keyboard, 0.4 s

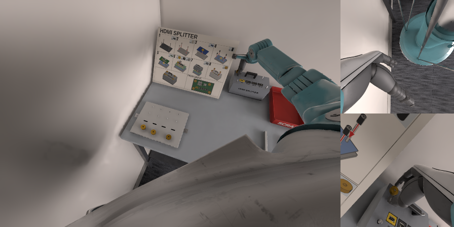R 395 530 629, 0 100 0, 36 0 93, 20, tips 15 23 124, 15 71 126, 6 44 74. L -208 836 -229, 31 70 -64, 28 -71 -65, 96, tips 15 12 123, 21 -106 124, 4 -106 125. Base. Head -26 57. Camera 1480, 0 84 54, 100 0 0

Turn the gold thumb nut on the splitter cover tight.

R> d1 r1 w1 q25
